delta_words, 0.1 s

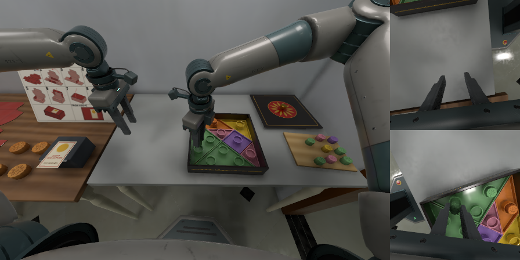R 15 415 307, 0 100 0, 49 0 87, 27. L -246 358 336, 0 100 0, -4 0 -100, 49. Base. Camera 1288, 0 75 66, 100 0 0

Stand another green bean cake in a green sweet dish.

R down 5 tipaway 0 close 1 L right 0 B500500500
